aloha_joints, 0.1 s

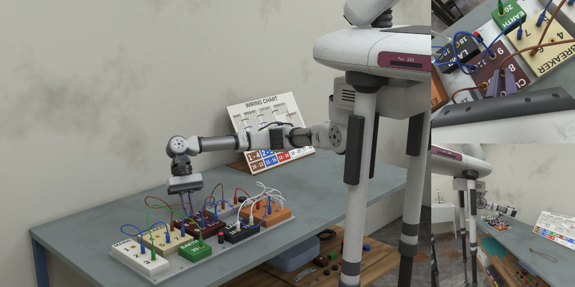R joints 21 73 -87 87 110 -92 -91, 633 271 66, -55 23 -81, 39 92 0, 10. Torso joints 667. Base. Camera -550 1242 772, 70 -64 -30, -68 -73 -2
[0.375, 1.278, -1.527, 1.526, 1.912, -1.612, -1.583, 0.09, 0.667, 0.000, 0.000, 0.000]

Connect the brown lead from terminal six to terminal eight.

[0.376, 1.273, -1.551, 1.523, 1.897, -1.587, -1.598, 0.00, 0.667, 0.000, 0.000, 0.000]
